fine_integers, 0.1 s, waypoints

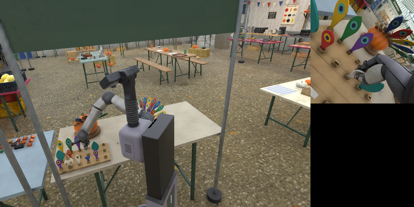R 505 -23 91, -1 0 -100, 71 -71 -1, 1, tips 13 29 104, 21 41 105, 6 42 105, -9 34 55. Base. Camera -431 710 936, 39 -81 -43, -91 -41 -5
50508,-2346,9128,-29001,-12019,136,52,1293,2859,10416,2110,4139,10522,556,4204,10456,-878,3399,5468,0,0,0

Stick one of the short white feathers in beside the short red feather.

50498,-2330,9125,-29025,-12033,-61,0,1688,5704,8974,1558,2745,9768,339,2895,9649,-878,3398,5311,59,-49,9
